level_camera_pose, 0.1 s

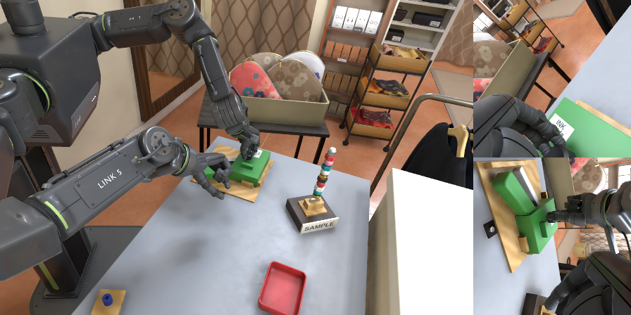R 7 457 453, 61 76 -24, 36 0 93, 12, tips 13 22 104, 13 56 105, 5 37 63, -8 34 55, -18 32 50. L 75 525 674, 0 100 -1, -59 0 -81, 17, tips 12 -24 104, 20 -54 105, 5 -53 104, -9 -35 47, -18 -35 43. Base. Camera 585, 5 63 78, 100 -8 0
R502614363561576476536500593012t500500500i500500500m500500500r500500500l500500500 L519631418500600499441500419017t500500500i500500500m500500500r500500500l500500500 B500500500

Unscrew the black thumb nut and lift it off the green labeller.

Ri500501500 L519631418500600500442500418002t505480493i499509497m501506497l501501501
